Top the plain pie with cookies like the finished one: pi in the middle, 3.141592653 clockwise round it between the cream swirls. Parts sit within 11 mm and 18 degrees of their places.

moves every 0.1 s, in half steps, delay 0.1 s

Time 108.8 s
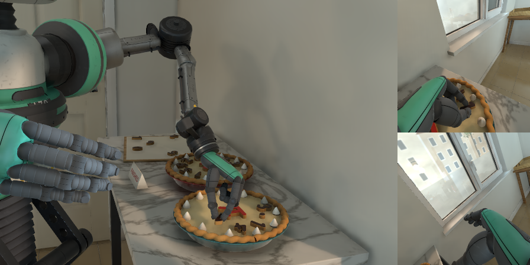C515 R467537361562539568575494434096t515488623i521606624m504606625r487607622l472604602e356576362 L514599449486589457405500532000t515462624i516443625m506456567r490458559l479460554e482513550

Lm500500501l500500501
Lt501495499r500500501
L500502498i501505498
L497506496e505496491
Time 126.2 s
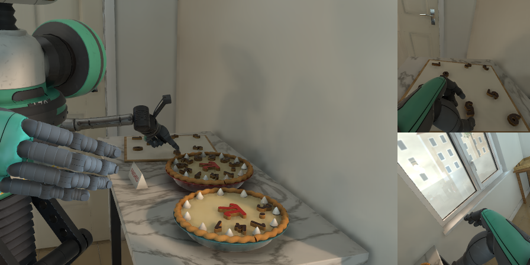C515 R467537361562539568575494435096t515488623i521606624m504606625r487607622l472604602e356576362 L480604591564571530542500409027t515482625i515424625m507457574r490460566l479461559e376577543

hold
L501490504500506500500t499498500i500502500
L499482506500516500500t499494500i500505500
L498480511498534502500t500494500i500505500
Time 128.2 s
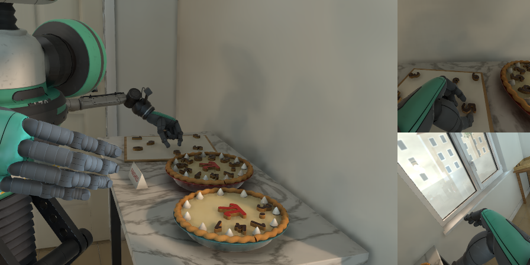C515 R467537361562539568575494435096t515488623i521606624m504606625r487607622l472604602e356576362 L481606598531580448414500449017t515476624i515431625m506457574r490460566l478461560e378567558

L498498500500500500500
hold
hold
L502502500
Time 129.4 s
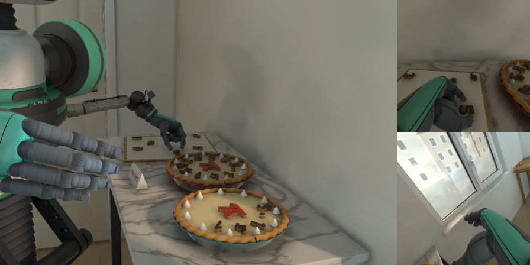C515 R467537361562539568575494435096t515488623i521606624m504606625r487607622l472604602e356576362 L484608597530580448413500450017t515476624i515431625m506457574r490460566l478461560e382571557

L504510499
L502510500
L500508500
L500506500
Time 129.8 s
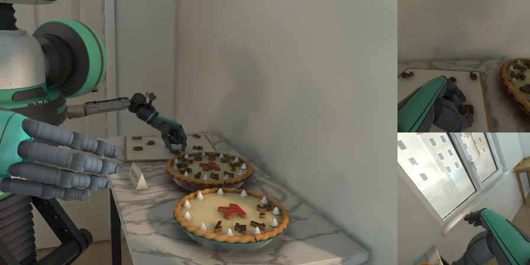C515 R467537361562539568575494435096t515488623i521606624m504606625r487607622l472604602e356576362 L484610597530580448413500450017t515476624i515431625m506457574r490460566l478461560e383572557

L500506500
L500504500
L500504500
L500504500
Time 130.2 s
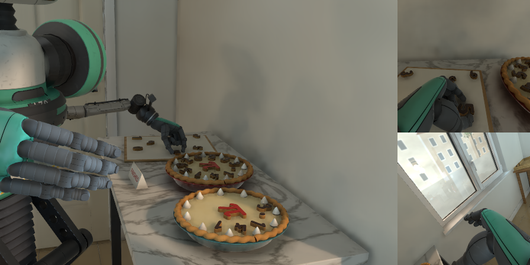C515 R467537361562539568575494435096t515488623i521606624m504606625r487607622l472604602e356576362 L484611597530580448413500450017t515476624i515431625m506457574r490460566l478461560e383572557

L500506500
L500506500
L500500500
Li500499500
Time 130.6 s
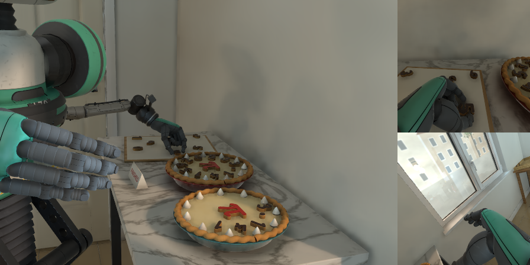C515 R467537361562539568575494435096t515488623i521606624m504606625r487607622l472604602e356576362 L484611597531580448414501450017t516476624i515431625m506457574r490460566l478461560e383572557

Lt499500500
hold
Li500500501
hold
Lt500495500i500504500
Li500506500
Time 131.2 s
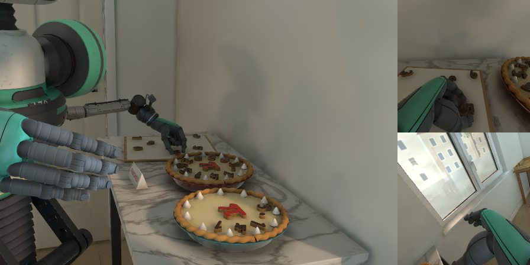C515 R467537361562539568575494435096t515488623i521606624m504606625r487607622l472604602e356576362 L484611597531580448414500450017t515476624i515431626m506457574r490460566l478461560e383572557

Li500507499
Lt500496500i500506500
Li500506500
Lt499496500i500505500
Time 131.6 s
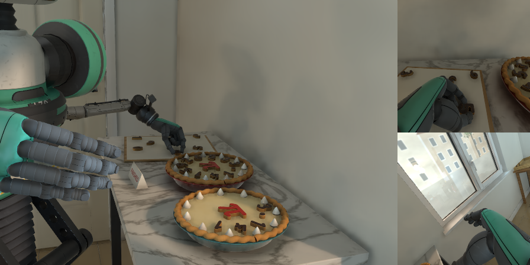C515 R467537361562539568575494435096t515488623i521606624m504606625r487607622l472604602e356576362 L484611597530580448413500450009t516470624i515437625m506457574r490460566l478461560e383572557

Lt499499499i500503499
Lt500494498i501506497m500500498r500500498l501500498
Lt501493498i501507498m500500497r500500497l501500497
Lt500496499i500503499
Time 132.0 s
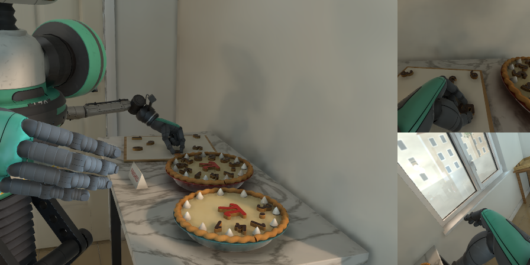C515 R467537361562539568575494435096t515488623i521606624m504606625r487607622l472604602e356576362 L484611597530580448413500450007t515470624i515440625m506456574r490460566l478461560e383572557

Lm500500497r500500497l500500497
Lt500496499m500500497r500500497
Lm500500497r500499498l500499498
hold
hold
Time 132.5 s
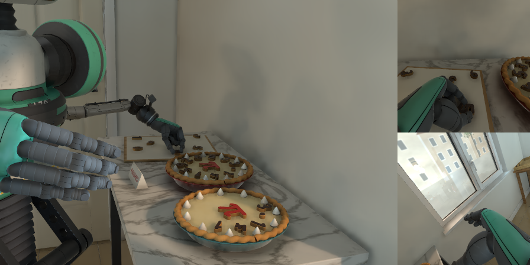C515 R467537361562539568575494435096t515488623i521606624m504606625r487607622l472604602e356576362 L484611597530580448413500450007t515469624i515439625m507456569r490459561l479460555e383572557

L501478496
L503454491498502500500
L505426473495508497500
L512412449491514495500
L523418419489522494500
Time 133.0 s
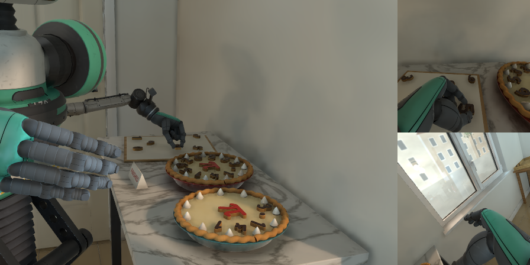C515 R467537361562539568575494435096t515488623i521606624m504606625r487607622l472604602e356576362 L485603595530579446412500452007t515469624i515439625m507456569r490459561l479460555e382570558

L535440397487528494500
L545464383485532494500t501495499i501505499m500500499r500499499
L550480378485532496500t501494499i501506499m500500498r500499498l500500499e527508514
L554492375487534496500t501493498i501507498m500500497l500499498e536508518
